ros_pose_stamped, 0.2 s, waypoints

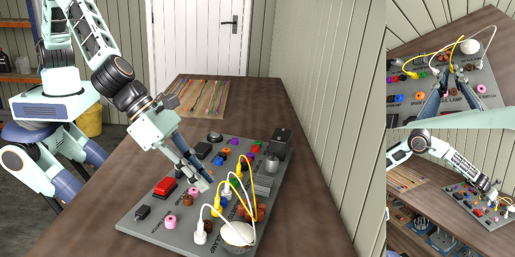R 585 -502 93, 67 -16 -73, -25 -97 -2, 16. Base. Camera 614 -1035 446, -8 91 -40, 100 9 0
pose: {position: {x: 0.5854, y: -0.5016, z: 0.0930}, orientation: {x: 0.921, y: -0.120, z: 0.368, w: 0.040}}
gripper: {position: 0.0156}
base: {forward: 0.0000, left: 0.0000, turn_left: 0.000}

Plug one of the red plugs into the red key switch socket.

pose: {position: {x: 0.5757, y: -0.4807, z: 0.1293}, orientation: {x: 0.944, y: -0.070, z: 0.323, w: 0.020}}
base: {forward: 0.0000, left: -0.0001, turn_left: 0.000}
